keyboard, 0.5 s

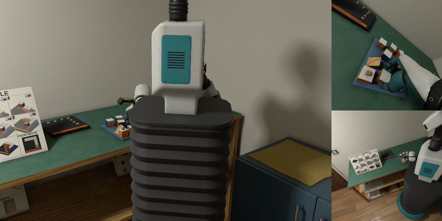R -163 596 1505, 0 100 1, -47 -1 88, 32, tips 15 21 125, 25 68 127, 6 69 126, -10 40 66, -22 39 60. Base. Camera 639, 0 32 95, 100 -1 0

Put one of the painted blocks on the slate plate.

> a1 r25 w1 x16 thumb 2 17 -4 index 0 -9 -2 middle 0 -8 -2 ring 0 1 -4 little 1 0 -5
